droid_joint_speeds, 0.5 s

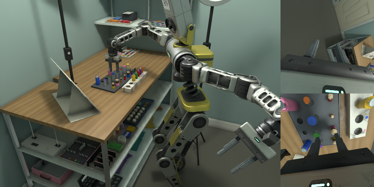R joints 106 60 -115 97 -83 78 -29, 453 -329 927, -1 0 -100, -89 45 1, 44. L joints 85 129 -74 50 128 -88 -37, 63 757 1089, 71 4 -70, 45 -80 41, 50. Torso joints 404. Base. Camera 360 1239 1606, -6 -87 -49, -100 7 0

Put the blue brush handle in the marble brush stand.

[-0.32, -0.67, 0.13, -1.23, 0.22, -0.01, -0.56, 0.60, 0.00, 0.00, 0.00, 0.00, 0.00, 0.00, 0.00, 0.54, 0.000, 0.000, 0.000, 0.000]
